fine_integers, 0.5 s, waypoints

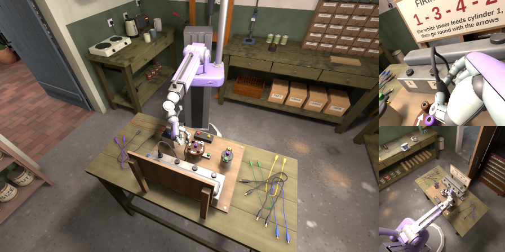R 709 9 1007, 24 80 -54, 95 -30 -3, 0, tips 19 35 104, 18 61 105, 7 33 70, -8 28 64, -17 31 56. Base. Camera 1309 93 1762, -69 -9 -72, -10 99 -2
70878,928,100713,-18987,-13711,-10057,0,1871,3475,10381,1849,6111,10460,671,3267,6988,-823,2833,6407,-1696,3093,5613,0,0,0

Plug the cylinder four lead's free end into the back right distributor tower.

71201,1812,99871,-18860,-14087,-10682,0,1854,4033,10023,1960,5487,10152,667,3229,6996,-821,2839,6309,-1591,3057,5764,-17,6,1
